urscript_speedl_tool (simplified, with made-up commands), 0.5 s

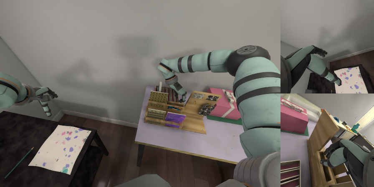R 241 447 400, 20 98 6, 58 -7 -81, 14, tips 12 26 105, 18 53 105, 4 53 105. L -351 364 272, 0 100 0, 31 0 -95, 81, tips 13 10 103, 18 -89 104, 3 -89 105. Base. Camera 577, 3 72 69, 100 -4 0

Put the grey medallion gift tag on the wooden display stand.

right: speedl(in_tool([0.099, -0.077, 0.027, 0.16, 0.04, -0.71]), a=5)
right: rq_move(209)
right: set_thumb([0.000, 0.000, 0.000])
right: set_index([0.000, 0.000, 0.000])
right: set_middle([0.000, 0.000, 0.000])
left: speedl(in_tool([0.000, 0.000, 0.000, 0.00, 0.00, 0.00]), a=5)
left: rq_move(0)
left: set_thumb([0.000, 0.000, 0.000])
left: set_index([0.000, 0.000, 0.000])
left: set_middle([0.000, 0.000, 0.000])
set_base([0.000, 0.000, 0.000])
